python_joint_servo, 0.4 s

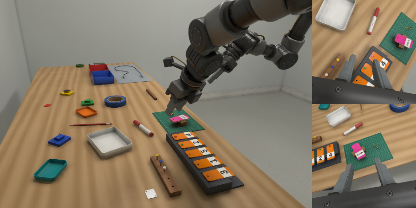R joints 6 21 -23 119 -40 -64 -128, 495 -139 188, 64 29 -71, 40 -92 -2, 46. L joints 75 34 -106 90 -35 -17 -79, 602 171 167, 37 -33 -87, -60 -80 5, 36. Torso joints 924. Base. Camera 537 840 458, 17 -91 -38, -98 -19 2
right.servo_j([0.112, 0.358, -0.398, 2.076, -0.702, -1.111, -2.228])
right.gripper.move(0.046)
left.servo_j([1.308, 0.596, -1.855, 1.572, -0.605, -0.299, -1.377])
left.gripper.move(0.036)
torso.move(0.924)
base.move(0.000, 0.000, 0.000)

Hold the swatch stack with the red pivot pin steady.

right.servo_j([0.160, 0.281, -0.622, 1.958, -0.299, -1.128, -2.527])
left.servo_j([1.306, 0.477, -1.822, 1.491, -0.794, -0.348, -0.990])
